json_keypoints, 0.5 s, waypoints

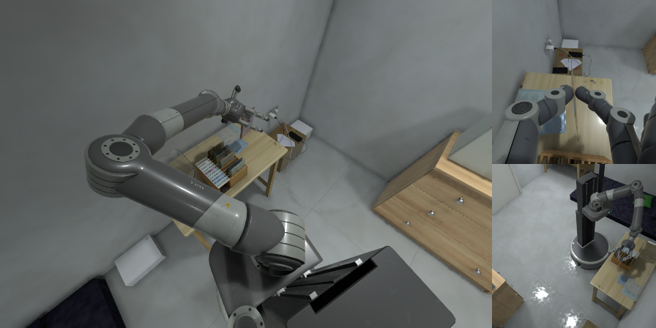R 650 -218 336, 29 -73 -62, -94 -33 -5, 1, tips 0 -12 177, 30 120 162, 0 12 180, -30 117 163. Base. Head -28 55. Camera 4 123 932, 51 -27 -82, -47 -88 0
{"arm": {"points": [615.2, -130.8, 410.7, 659.9, -214.9, 336.9, 640.3, -221.8, 335.9], "thumb": [0.0, -12.2, 176.9], "index": [30.3, 119.5, 161.6], "middle": [0.0, 11.8, 180.2], "ring": [-30.3, 117.2, 162.8]}, "base": [0.0, 0.0, 0.000], "head": [-0.488, 0.959]}

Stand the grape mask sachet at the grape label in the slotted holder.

{"arm": {"points": [584.3, 18.7, 404.6, 613.3, -66.2, 324.2, 593.6, -69.7, 323.3], "thumb": [0.0, -7.6, 174.9], "index": [30.3, 120.3, 160.8], "middle": [0.0, 3.8, 177.2], "ring": [-30.3, 116.5, 163.0]}, "base": [0.1, 0.0, 0.000], "head": [-0.486, 0.960]}
